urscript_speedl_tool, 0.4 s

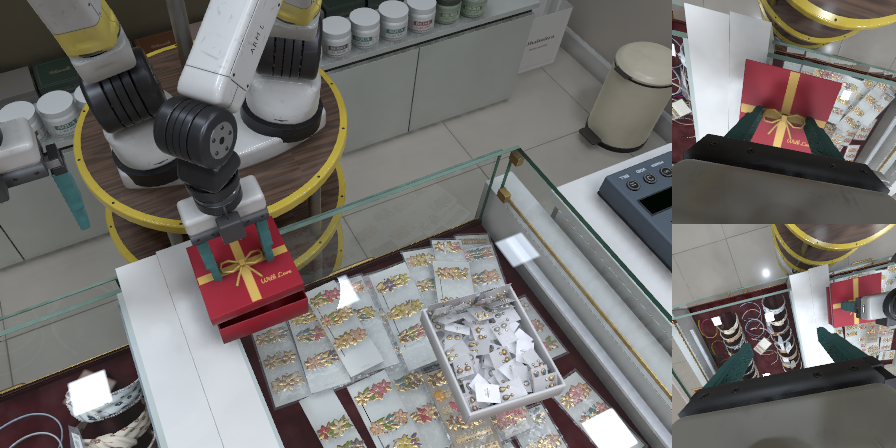R -353 572 422, 0 100 0, 91 0 42, 110. L -139 773 519, 9 100 -3, 91 -7 40, 72. Camera 861, 0 79 61, 100 0 0

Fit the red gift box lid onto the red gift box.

speedl(in_tool([0.000, 0.000, 0.000, 0.00, 0.00, 0.00]), a=5) # right
rq_move(0) # right
speedl(in_tool([-0.001, 0.001, 0.015, 0.00, 0.00, 0.00]), a=5) # left
rq_move(89) # left
